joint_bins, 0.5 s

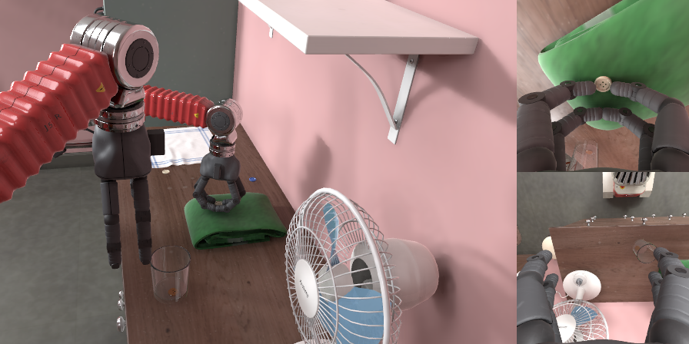R joints 163 37 -114 81 134 -112 -47, 472 -247 320, 0 0 -100, 0 100 0, 126, tips 18 -74 147, 18 74 147, -18 74 147, -18 -74 147. L joints 127 11 -122 47 -48 87 4, 694 119 56, -5 -11 -99, 91 -42 0, 15, tips 18 16 131, 18 -16 130, -18 -6 129, -18 6 129. Torso joints 237. Camera 462 -781 716, 30 81 -51, 95 -29 9

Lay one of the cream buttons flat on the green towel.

128 128 128 128 128 128 128 255 128 128 128 128 128 128 128 128 128 128 128 128 128 128 128 128 128 128 128 35 128 132 129 128 123 130 128 124 130 128 132 130 128
